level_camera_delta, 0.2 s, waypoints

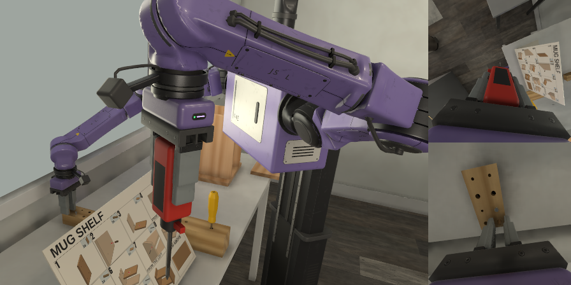R -441 643 1032, 0 100 0, -31 0 -95, 21. L -40 215 419, -2 100 0, -60 -1 80, 46. Base. Camera 1458, 3 34 94, 100 -7 0

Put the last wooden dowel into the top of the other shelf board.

R501501500500501499479 L501499501500500499490 B501500500
